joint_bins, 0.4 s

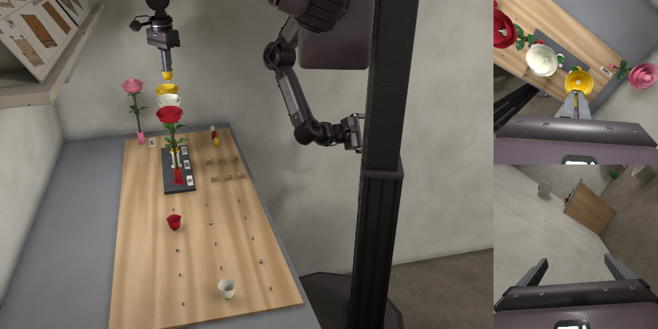R joints 37 14 -141 82 -79 13 -166, -101 -292 883, -82 -55 -18, -21 58 -79, 110. L joints 113 0 -116 69 -74 31 32, 543 -14 1180, -1 0 -100, 80 -60 -1, 5. Torso joints 902. Base. Camera 13 1258 1552, 20 -86 -46, -98 -21 -4

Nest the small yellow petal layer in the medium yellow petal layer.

128 128 128 128 128 128 128 255 119 119 123 114 132 127 125 21 128 128 128 128
